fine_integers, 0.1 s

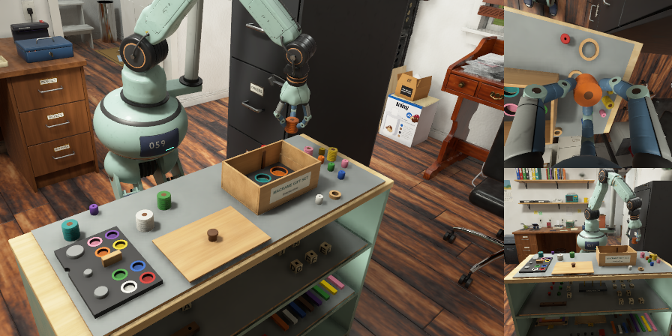R 364 322 947, -16 17 -97, 26 96 13, 39, tips 0 -28 147, 23 14 146, -24 13 146. Base. Camera 1259 -538 1506, -67 53 -52, 59 81 6
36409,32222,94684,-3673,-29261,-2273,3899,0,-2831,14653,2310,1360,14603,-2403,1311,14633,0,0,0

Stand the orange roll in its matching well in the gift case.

39325,28349,95973,-3555,-29326,-2154,2449,0,-1826,14339,1161,724,14123,-1104,612,14133,-8,-16,0
